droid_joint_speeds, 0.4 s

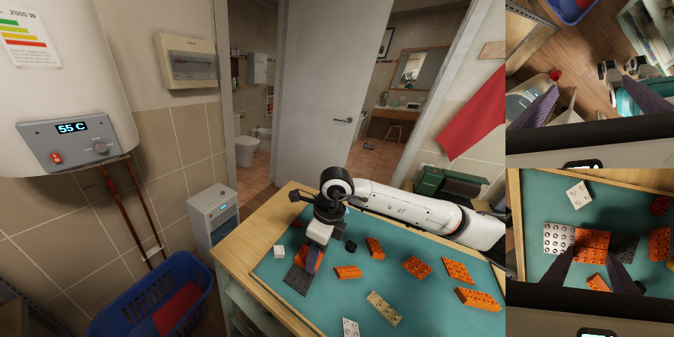R joints 54 65 -55 120 -101 99 18, 381 -301 38, 0 0 -100, 53 -85 0, 62. L joints 12 121 34 125 -37 103 -132, 232 292 324, 0 0 -100, 0 -100 0, 128. Torso joints 364. Base. Head -20 29. Camera 156 -30 500, 83 -29 -48, -34 -94 0

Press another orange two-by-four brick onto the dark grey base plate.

[-0.06, -0.01, -0.04, -0.03, -0.07, -0.07, -0.02, 0.61, -0.02, 0.02, 0.00, -0.01, 0.00, -0.01, -0.01, 0.00, -0.001, 0.000, 0.000, 0.000, 0.00, 0.00]
